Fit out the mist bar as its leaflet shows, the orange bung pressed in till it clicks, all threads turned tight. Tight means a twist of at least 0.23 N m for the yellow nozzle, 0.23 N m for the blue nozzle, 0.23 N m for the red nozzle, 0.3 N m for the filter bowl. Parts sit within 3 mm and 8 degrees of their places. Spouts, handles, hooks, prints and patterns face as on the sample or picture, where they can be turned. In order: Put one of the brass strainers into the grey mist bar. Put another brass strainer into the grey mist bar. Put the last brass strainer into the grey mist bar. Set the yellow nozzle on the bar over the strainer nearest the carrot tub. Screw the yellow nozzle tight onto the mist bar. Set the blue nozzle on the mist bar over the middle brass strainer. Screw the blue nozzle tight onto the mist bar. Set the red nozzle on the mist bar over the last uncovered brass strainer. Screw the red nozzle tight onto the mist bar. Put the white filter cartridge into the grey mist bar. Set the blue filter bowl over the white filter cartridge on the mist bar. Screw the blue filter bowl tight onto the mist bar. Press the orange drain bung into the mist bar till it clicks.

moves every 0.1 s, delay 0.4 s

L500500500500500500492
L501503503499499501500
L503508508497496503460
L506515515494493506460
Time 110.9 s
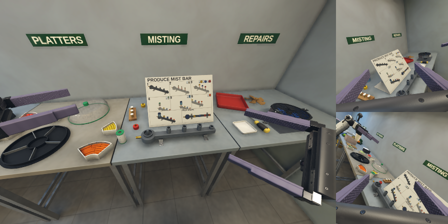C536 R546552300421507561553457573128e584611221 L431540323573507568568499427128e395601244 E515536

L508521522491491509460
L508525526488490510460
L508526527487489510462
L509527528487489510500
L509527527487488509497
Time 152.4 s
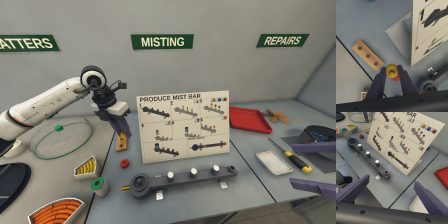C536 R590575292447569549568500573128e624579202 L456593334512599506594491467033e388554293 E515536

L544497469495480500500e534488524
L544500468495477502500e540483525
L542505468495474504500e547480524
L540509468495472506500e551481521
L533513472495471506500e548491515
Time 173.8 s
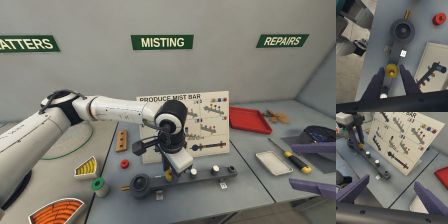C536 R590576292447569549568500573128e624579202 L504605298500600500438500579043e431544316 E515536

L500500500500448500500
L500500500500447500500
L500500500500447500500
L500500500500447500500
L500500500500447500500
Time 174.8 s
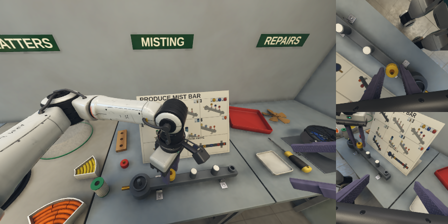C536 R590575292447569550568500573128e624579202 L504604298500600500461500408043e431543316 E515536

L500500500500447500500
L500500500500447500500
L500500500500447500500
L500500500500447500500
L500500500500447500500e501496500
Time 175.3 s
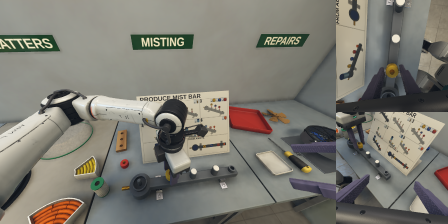C536 R590576292447569550568500573128e624579202 L504604298500600500556500417043e431544316 E515536

L500500500500448500500
L500500500500448500500
L500500500500447500500
L500500500500450501500
L500500500500469501500
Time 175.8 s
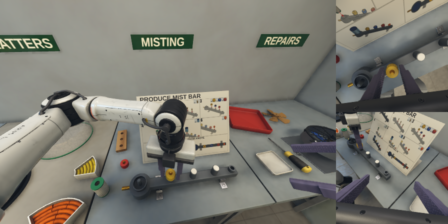C536 R590575292447569550568500573128e624579202 L504604298500600500600500501043e431543316 E515536

L500500500500489500500
hold
hold
L500500500500501500483
hold
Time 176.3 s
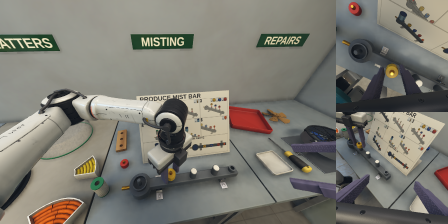C536 R590575292447569549568500573128e624579202 L504604298500600500572500570043e431543316 E515536

L500500500500500500500
hold
L500500500500504500500
L500500500500523500491
L500500500500543500500
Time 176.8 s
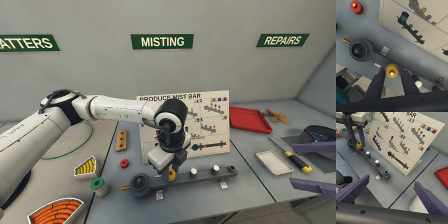C536 R590575292447569549568500573128e624579202 L504604298500600500571500570034e431543316 E515536

L500500500500552500500
L500500500500554500500
L500500500500555500500
L500500500500555500500
L500500500500554500500
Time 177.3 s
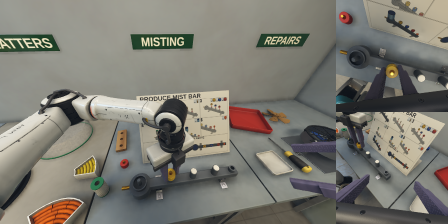C536 R590575292447569549568500573128e624579202 L504604298500600500594500534033e431543316 E515536

L500500500500554500500
L499500500500555500500
L499500500500555500500e499496500
L499500500500554500500
L499500500500554500500
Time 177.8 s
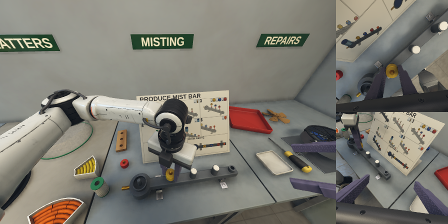C536 R590575292447569550568500573128e624579202 L504604298500600500579500438033e431544316 E515536

L499500500500555500500
L499500500500555500500
L499500500500555500500
L499500501500555500500
L499500501500554500500
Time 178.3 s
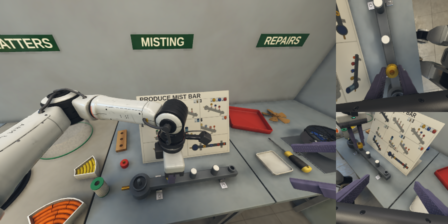C536 R590575292447569550568500573128e624579202 L504604298500600500498500400033e431543316 E515536

L499500501500554500500
L500500500500556500500
L500500499500557500500
L500501499500557500500e501497500
L500501499500554500500
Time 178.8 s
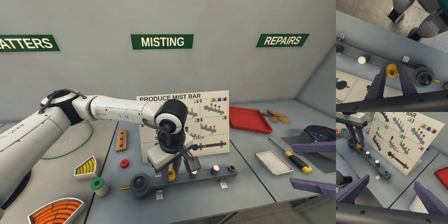C536 R590575292447569550568500573128e624579202 L504604298500600500410500457034e431543316 E515536

L500501499500539500500
L499500499500523500500
L500500500500511500500
hold
hold
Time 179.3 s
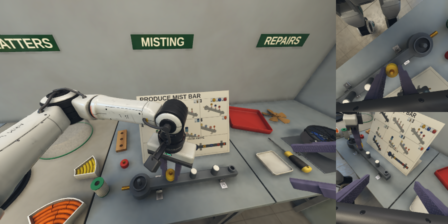C536 R590575292447569550568500573128e624579202 L504604298500600500410500544034e431542316 E515536

L500500500500501500512
hold
hold
hold
hold
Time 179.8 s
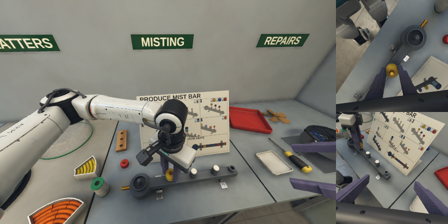C536 R590575292447569549568500573128e624579202 L504604297500600500420500561033e431542316 E515536

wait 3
L500494500
L500487501500499499500
L501478503501491497500
L500472507501480493500
L500476511499469489500
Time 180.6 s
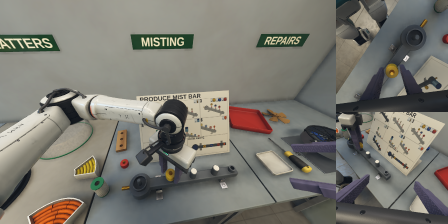C536 R590575292447569550568500573128e624579202 L504604297500600500421500561045e431542316 E515536

L499483515497461486500
L497488518494458485500
L495489520492458484500
L492488522488458485500e459503483
L489485523485459485500
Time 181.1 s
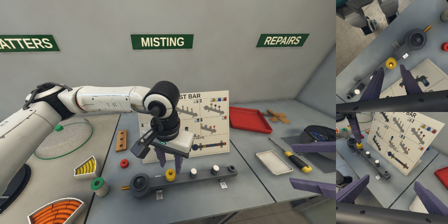C536 R590575292447569550568500573128e624579202 L504593301513599502405511530045e421539314 E515536

L488483525483460485500
L487483525481461485500
L489484523478463486500
L490484522475465486500
L492485520475469487500
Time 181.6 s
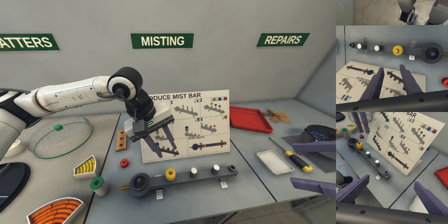C536 R590574292447569549568500573128e624578202 L500584313539592502420535451045e399540304 E515536

L493486517477474489500
L495489512483482493500
L496494508489489496500
L499497503495495498500
L500499501
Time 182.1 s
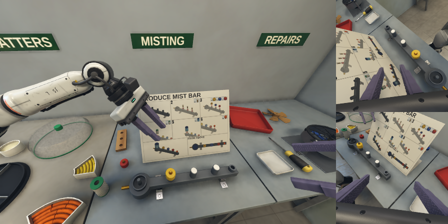C536 R590574292447569550568500573128e624578202 L495576324559581497472517405045e389543296 E515536

L500500500
hold
hold
hold
B497500497
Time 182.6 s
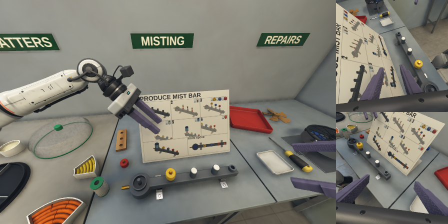C536 R590574292447569549568500573128e624578202 L493573328566575495492500400045e387543294 E515536

B490500487
B479500472
R501499498 L501499498 B469501457
R501499497 B460502445
B453503436
B449503431
L500499499 B447504428
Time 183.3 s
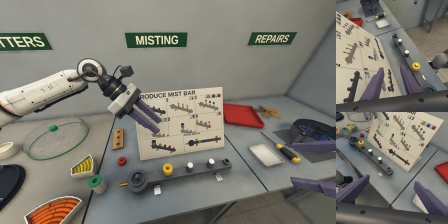C536 R590574292447569549568500573128e625578206 L493573328566575494491500400045e386543293 E515536

R500500500 B448504428
B451503431
B456502438
B463502448
B471502461
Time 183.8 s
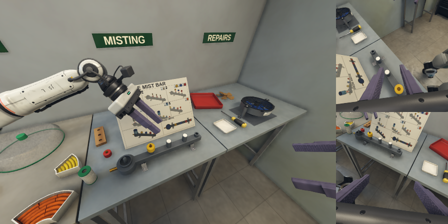C536 R590574292447569550568500573128e625578209 L493573328566575494491500400045e385543294 E515536

B481501475
R499501502 L499501502 B493500488
R499501502 L499501502 B505500493
B518500489
B530499479
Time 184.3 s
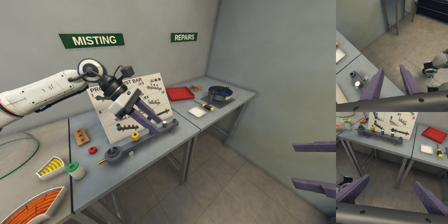C536 R590574292447568550568500573128e625579205 L493573328566575495492500400045e387543294 E515536

B541498469
R502501501 L502501501 B550498462
B557498457
B562498453
B563497452
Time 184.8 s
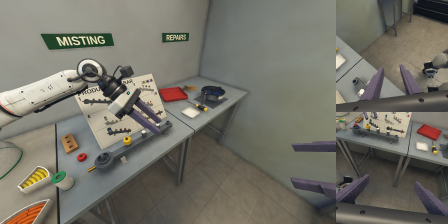C536 R590574292447569550568500573128e625578203 L493573328566575495492501400045e387543294 E515536

L501500500 B562497453
B558497456
B551498461
B542499468
B531499476
